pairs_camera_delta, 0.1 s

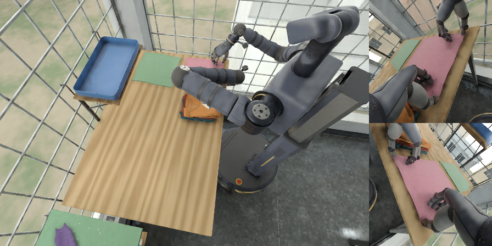R 232 -395 1231, 1 46 89, -91 37 -18, 33, tips 15 23 125, 21 71 125, 4 71 125, -13 70 121, -27 72 109. L 201 -211 1137, 2 45 89, 70 63 -33, 33, tips 15 -23 124, 21 -71 125, 4 -71 125, -12 -71 122, -28 -72 109. Base. Camera 934, -2 -46 -89

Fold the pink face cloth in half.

R: position x=-4 y=+3 z=+2 rotation rx=-0.1 ry=+0.2 rz=-0.1 grip=-8 thumb thumb_x=+0 thumb_y=+5 thumb_z=+0 index index_x=+0 index_y=-5 index_z=+0 middle middle_x=+0 middle_y=-5 middle_z=+0 ring ring_x=+0 ring_y=-5 ring_z=+0 little little_x=+0 little_y=-5 little_z=+0 | L: position x=-4 y=-1 z=+4 rotation rx=-0.2 ry=+0.2 rz=+0.0 grip=-8 thumb thumb_x=+0 thumb_y=-5 thumb_z=+0 index index_x=+0 index_y=+5 index_z=+0 middle middle_x=+0 middle_y=+5 middle_z=+0 ring ring_x=+0 ring_y=+5 ring_z=+0 little little_x=+0 little_y=+5 little_z=+0
